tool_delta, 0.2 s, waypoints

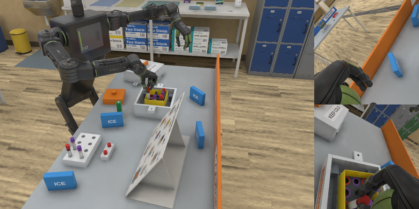R -60 711 1195, 0 100 -1, 66 0 75, 10, tips 15 32 124, 24 56 126, 6 58 125, -10 43 56, -22 42 51. L 145 569 1457, 0 100 0, -77 0 64, 30, tips 15 -24 125, 23 -69 126, 6 -69 125, -10 -40 66, -22 -39 59. Base. Camera 865, -1 57 82, 100 1 0

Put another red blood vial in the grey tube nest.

R500500507501500500490t501512497i499498499m500492496r500500500l501499500 L500500500500500500501t500500500m500500500l500500500 B500500500
